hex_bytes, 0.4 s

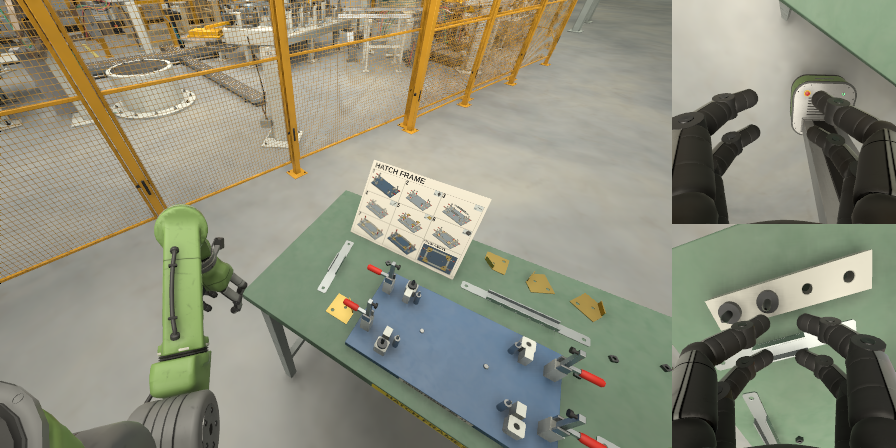R 664 719 -7, -1 100 1, -67 -2 74, 23, tips 19 -19 146, 18 19 147, -18 18 146, -18 -19 147. L -273 596 341, 0 100 0, 100 0 -6, 46, tips 18 31 147, 18 -31 147, -18 -31 147, -18 31 147. Base. Camera 1678, 0 70 71, 100 0 0

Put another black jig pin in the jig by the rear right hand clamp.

80E75C8EB81A7FB81BD25800800800800800800800800800800800800800800800800800800A1B800800800800800800800800800800800800800800800
